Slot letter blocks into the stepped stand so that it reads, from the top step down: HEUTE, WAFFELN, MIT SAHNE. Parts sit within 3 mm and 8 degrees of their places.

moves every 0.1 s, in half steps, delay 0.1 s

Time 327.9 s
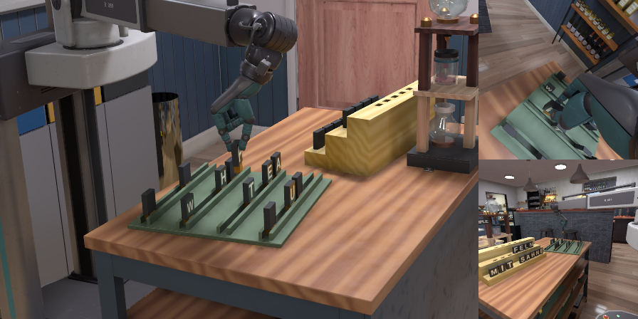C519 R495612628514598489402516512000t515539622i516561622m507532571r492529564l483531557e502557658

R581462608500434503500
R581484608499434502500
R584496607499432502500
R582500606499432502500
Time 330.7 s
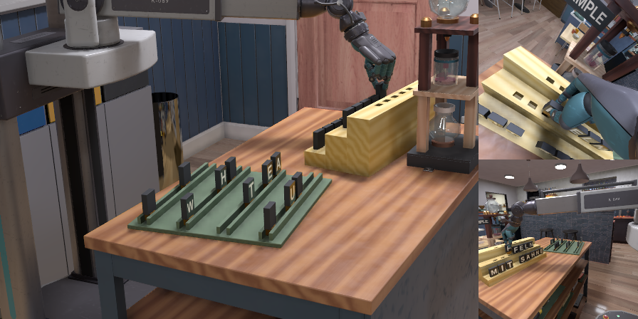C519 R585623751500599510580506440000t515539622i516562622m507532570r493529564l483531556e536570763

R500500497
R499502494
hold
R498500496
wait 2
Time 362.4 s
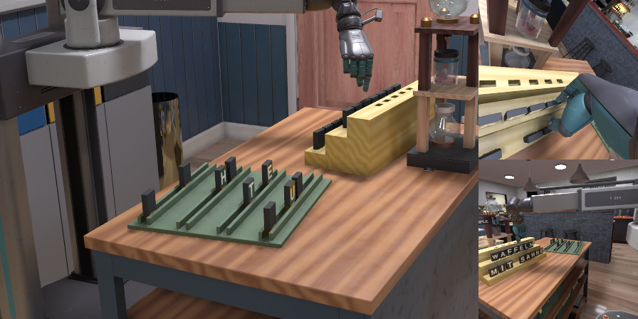C519 R568619735502600504496504400016t515523622i515572623m506537587r492531578l482532570e539567764

R407500396503586502500
R408500397503586502500
R407502399502586501500
R406502398502586501500
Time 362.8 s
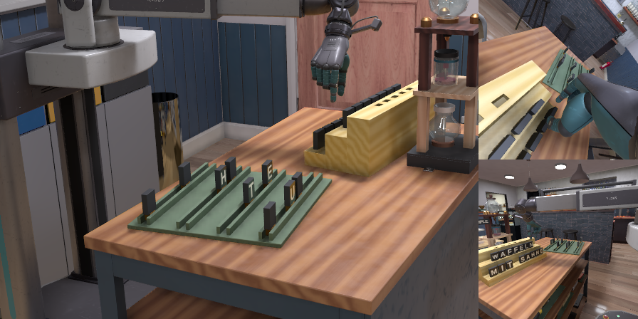C519 R549619713505600504439506421016t515523622i515572623m506537587r492531578l482532570e536566743

R406502398503584500500
R407502399503584500500
R407500399503586500500
R409500400501584498500t500502500i500498500
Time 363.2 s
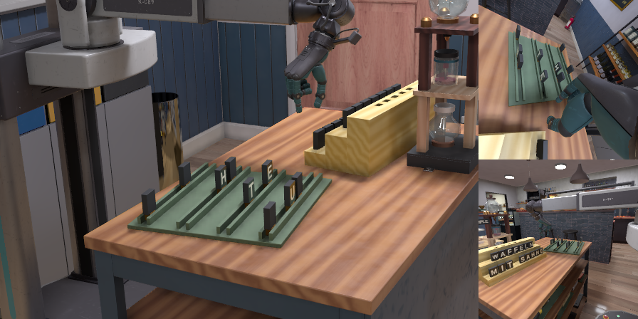C519 R529619692508600502404509472016t515523622i515572623m506537587r492531578l482532570e528565714

R411504404499580494500t500504500i500496500
R418512411496572492500i500496500
R434530430498558496500t500505499i500496500m500499499r500500499
R452550447502544501500t500499500i500499500m500499500
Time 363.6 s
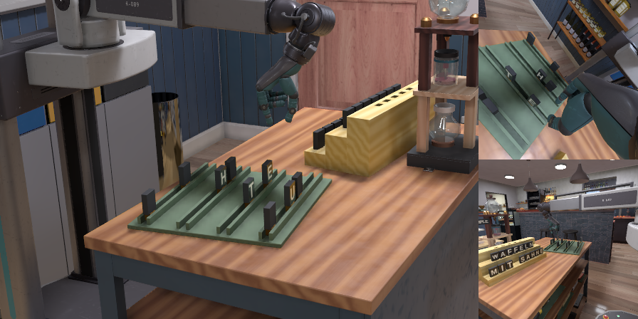C519 R512622674512599495404513524010t515528622i515568623m506536587r492531578l482532570e514567689

R474564467503528502500t499500500
R488566482502514504500t500499500
R496548492502506504500m500501500
R498526499
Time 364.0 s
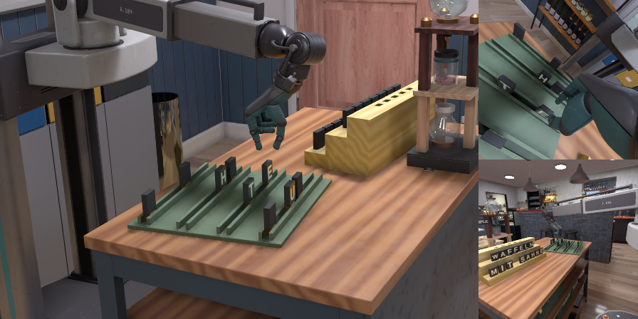C519 R508635669509599496408510538009t515527622i515568623m506536587r492531578l482532570e512579681

hold
R502502501
hold
hold
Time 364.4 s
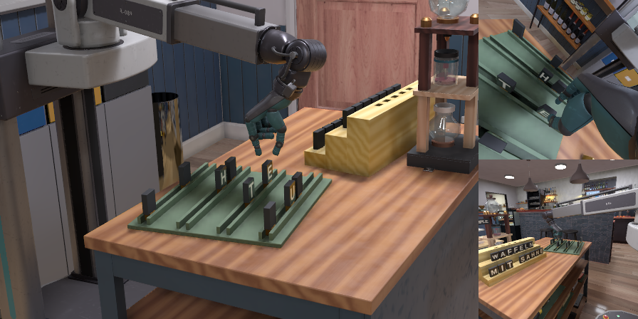C519 R508636669509599496408510538010t515527622i515568623m506537587r492531578l482532570e512580681

hold
hold
hold
R502500501
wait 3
R501508498
R501516498t500501501i500497500
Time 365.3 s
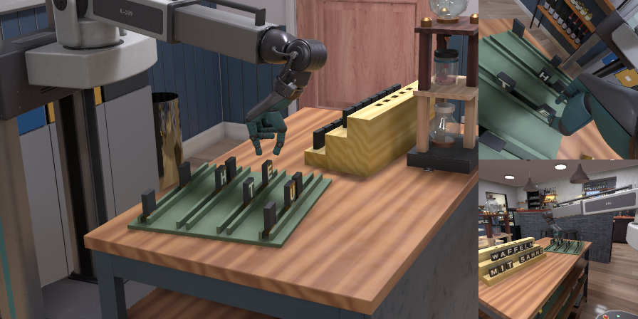C519 R508636669509599496408510538010t515527622i515568623m506537587r492531578l482532570e512580681

R501528498t500504500i501494499
R500536497
R501532498t500505500
R501520498t500504500i500501500
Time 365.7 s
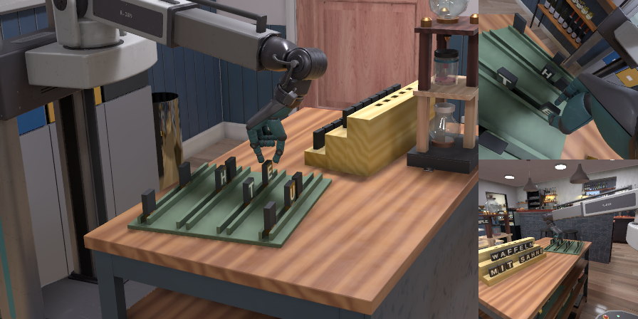C519 R508642669509599496408510538004t515531622i516562622m506537587r492531578l482532570e513586681

R500510500t500504500i500503500
Rt500504500
Rt500504500i499503501
Rt500504500i499505501
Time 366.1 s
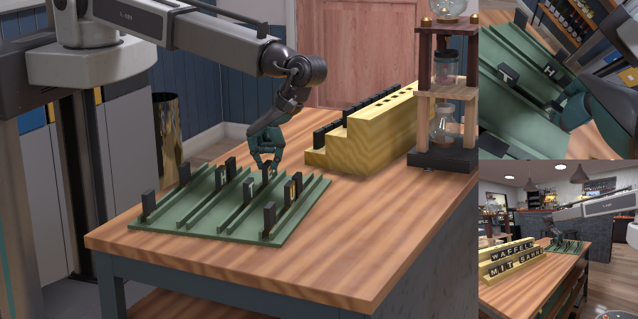C519 R508644669509599496408510538000t515535622i516565622m506537587r492531578l482532570e512587681

Rt499504500i499507501
Rt500504500
Rt500504500
Rt500501499i500495499
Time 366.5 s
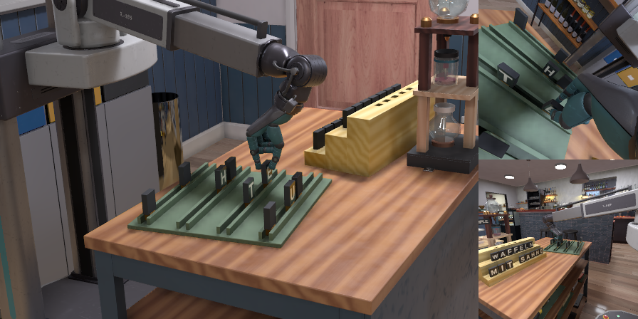C519 R508644669509599496408510538000t515539622i515572623m506537587r492531578l482532570e512587681

Rt500505498i501489499m500499498r500500498l501500499
Rt500504498i501492499m500498496r500499496l501499497
Rt501508497i501491499m500498496r500499496l501499496
Rt502514494i502487497m500498496r500499496l501499496
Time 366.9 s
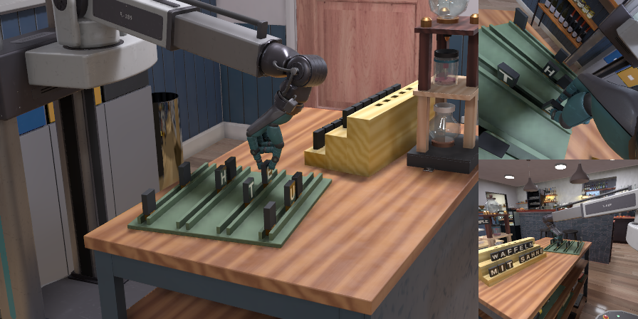C519 R508644669509599496408510538000t515540622i515565623m506536585r492531576l482532568e512587681

Rm500498496r500499496l502499496
R501496498t501515494i502486497m500498496r500499496l502500496
R501486498m500498496r500499496l501500496
R500464500500498500500m500499496r500499496l501500496
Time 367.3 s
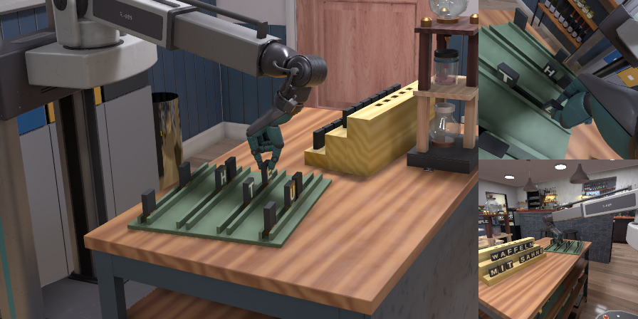C519 R508644669509599496408510538000t515540622i516563622m506535582r492530572l484531563e513586681

R503440502500496500500t502516494m500499496r500499496l500500497
R511412508497486498500t502516493m500499496r500499496l500500497
R520392514495474497500m501499496r500499496
R536388525497452498500m501499496r500500496l500500498
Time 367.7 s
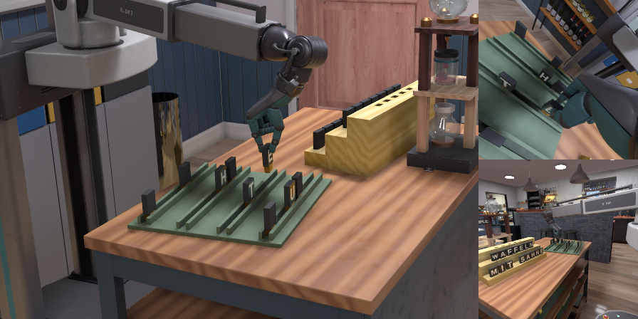C519 R510629670511599495406512531000t515540622i516563622m506534578r492528567l483531558e513570685

R555392536497432500500m500499496
R571414545499418504500t501515494m500499496
R581440549501410508500m500499496r499501498
R585466552501404508500m500499496
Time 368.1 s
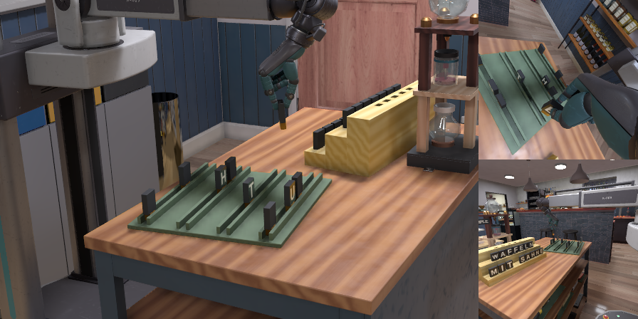C519 R522608678511599501403511480000t515540622i516563622m507533573r492528565l483531557e524555704

R584488554498404506500
R583498553498402503500
R583500553497402500500
R583500553498404499500
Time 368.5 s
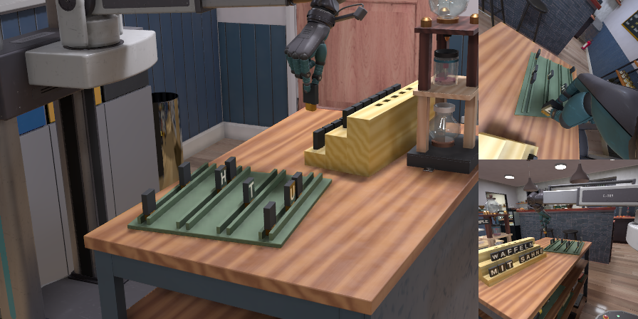C519 R539605690503600506439507421000t515540622i516562622m507532571r492529564l483531556e529554724

R583500556498402499500
R582502554497400498500
R583502553497402498500
R583500553498404496500t502516493i502488497
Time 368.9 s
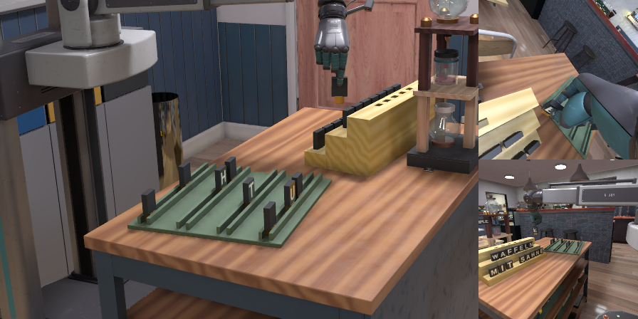C519 R557605702498600505507505400000t515540622i516562622m507532571r492529564l483531556e528554737

R579500551498406496500
R570500546500416497500
R560502540501428496500
R542512527501448496500
